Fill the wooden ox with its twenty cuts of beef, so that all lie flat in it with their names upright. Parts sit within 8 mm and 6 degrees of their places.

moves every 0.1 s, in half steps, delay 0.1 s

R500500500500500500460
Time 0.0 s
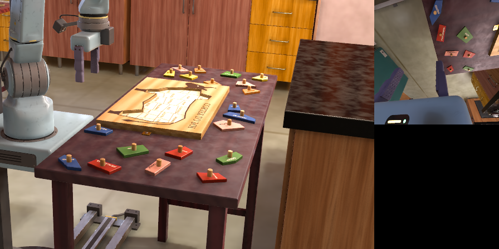C520 R450584551500600501524500597072e402515614

R500504500500500500460
R501510501500500500460
R504530504500500500462
R507554507
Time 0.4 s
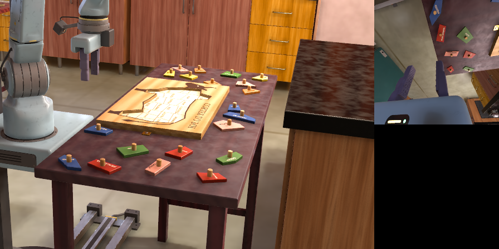C520 R450586551500600500524500597038e402515614

R511580508
R513598510
R513614513
R514626514499498499500
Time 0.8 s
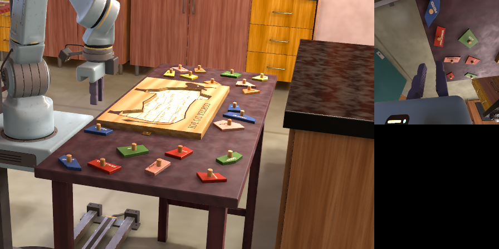C520 R453604553499600501524500597021e406516610

R512622511
R510610510
R506578506
R503546503
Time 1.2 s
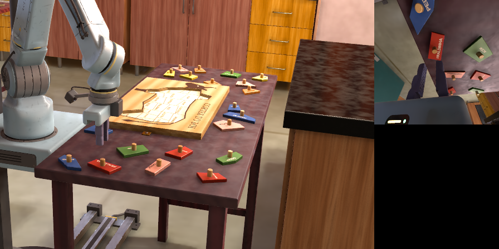C520 R455629556500600500523500597021e414521600

R501518501
hold
hold
hold
R499506501
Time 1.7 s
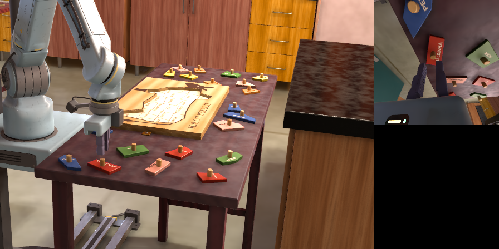C520 R455633556500600500523500597021e416524597

R497512503
R496514504501500501500
R496516504
R497522500
